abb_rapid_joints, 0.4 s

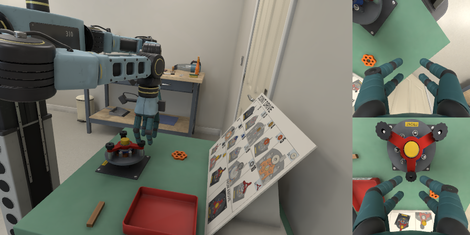R joints 82 23 -88 98 -98 89 160, 439 -32 118, 0 0 -100, -8 100 0, 33, tips 19 -25 131, 19 24 131, -19 24 131, -19 -24 131. L joints 85 58 -89 129 -94 89 -151, 366 178 141, 0 0 -100, -75 66 0, 33, tips 19 24 131, 19 -24 131, -19 -24 131, -19 24 131. Torso joints 735. Base. Camera 647 -584 403, -20 92 -34, 97 24 9
T_ROB_R: MoveAbsJ [81.5,23.5,-88.2,98.5,-98.1,89.4,160.3], vmax, fine, tool0;
T_ROB_R: g_MoveTo 32.7;
T_ROB_R: Set_thumb [18.6,-24.6,131.1];
T_ROB_R: Set_index [18.6,24.3,131.0];
T_ROB_R: Set_middle [-18.6,24.3,130.9];
T_ROB_R: Set_ring [-18.6,-24.3,131.0];
T_ROB_L: MoveAbsJ [85.5,58.4,-89.5,129.2,-94.0,89.0,-150.7], vmax, fine, tool0;
T_ROB_L: g_MoveTo 32.7;
T_ROB_L: Set_thumb [18.6,24.4,131.3];
T_ROB_L: Set_index [18.6,-24.4,131.1];
T_ROB_L: Set_middle [-18.6,-24.4,131.2];
T_ROB_L: Set_ring [-18.6,24.5,131.1];
Set_torso [735.2];
Set_base [0.0,0.0,0.0];

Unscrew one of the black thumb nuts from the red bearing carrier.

T_ROB_R: MoveAbsJ [80.7,23.4,-88.8,98.1,-99.0,88.5,160.1], vmax, fine, tool0;
T_ROB_R: g_MoveTo 32.8;
T_ROB_R: Set_thumb [18.6,-24.8,131.1];
T_ROB_R: Set_index [18.6,25.0,131.0];
T_ROB_R: Set_middle [-18.6,25.0,131.0];
T_ROB_R: Set_ring [-18.6,-25.0,131.0];
T_ROB_L: Set_thumb [18.6,24.7,131.3];
T_ROB_L: Set_index [18.6,-24.6,131.4];
T_ROB_L: Set_middle [-18.6,-24.6,131.4];
T_ROB_L: Set_ring [-18.6,24.6,131.4];
Set_base [0.0,-0.1,0.0];
